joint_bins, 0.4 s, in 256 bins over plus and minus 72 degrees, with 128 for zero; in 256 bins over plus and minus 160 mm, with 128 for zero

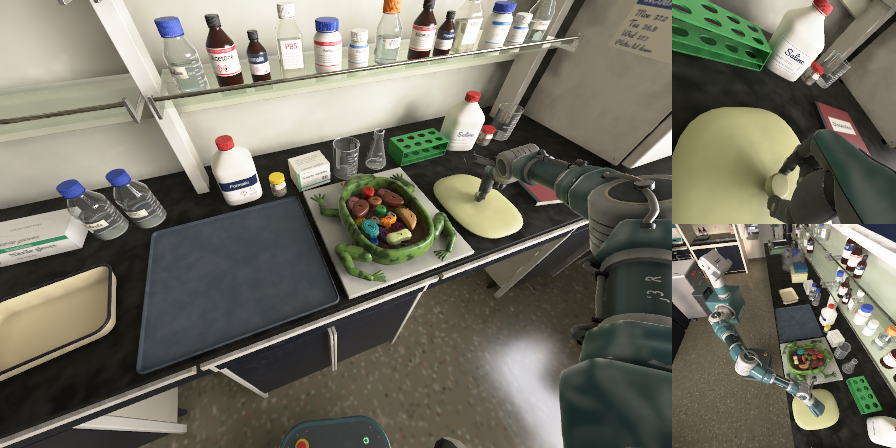R joints 87 47 -123 42 94 -33 34, 690 -521 46, 0 -1 -100, 87 -50 0, 12, tips 15 27 124, 15 65 125, 7 44 66, -10 41 58, -21 40 53. Torso joints 687. Base. Head -5 49. Camera 132 -12 605, 65 -5 -76, -8 -100 0

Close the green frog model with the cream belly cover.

135 131 128 134 124 123 130 0 128 128 128 128 128 128 128 128 127 127 129 127 128 128 127 128 128 128 128 128 128
